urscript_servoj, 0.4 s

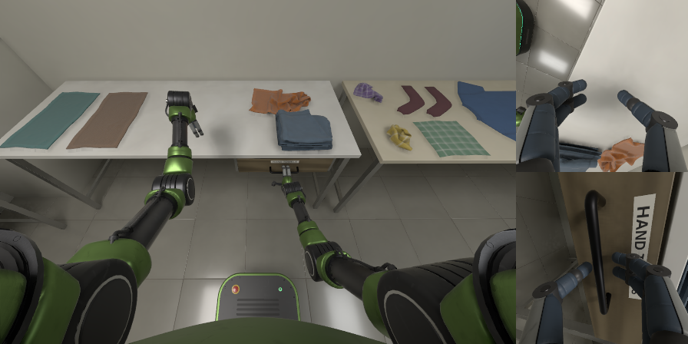R joints -8 13 62 -6 -40 11, 717 -154 691, 97 2 -26, 26 1 97, 28, tips 0 -23 145, 12 22 147, -12 22 147. L joints 6 46 64 -9 -67 -157, 798 303 931, 11 -9 -99, 90 44 6, 44, tips 0 31 146, 12 -30 147, -12 -30 147. Torso joints 557. Base. Head 0 55. Camera 107 1 1552, 57 0 -82, 0 -100 0
servoj([-0.1430, 0.2229, 1.0877, -0.1122, -0.7002, 0.1870]) # right
rq_move(199) # right
set_thumb([0.000, -0.023, 0.145]) # right
set_index([0.012, 0.022, 0.147]) # right
set_middle([-0.012, 0.022, 0.147]) # right
servoj([0.1112, 0.8037, 1.1217, -0.1558, -1.1706, -2.7472]) # left
rq_move(166) # left
set_thumb([0.000, 0.031, 0.146]) # left
set_index([0.012, -0.030, 0.147]) # left
set_middle([-0.012, -0.030, 0.147]) # left
set_torso([0.557])
set_base([0.000, 0.000, 0.0000])
set_head([0.0005, 0.9585])

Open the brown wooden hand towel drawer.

rq_move(215) # right
set_thumb([0.000, -0.017, 0.144]) # right
set_index([0.012, 0.018, 0.146]) # right
set_middle([-0.012, 0.017, 0.146]) # right
set_index([0.012, -0.029, 0.147]) # left
set_middle([-0.012, -0.029, 0.147]) # left
set_head([-0.0022, 0.9582])
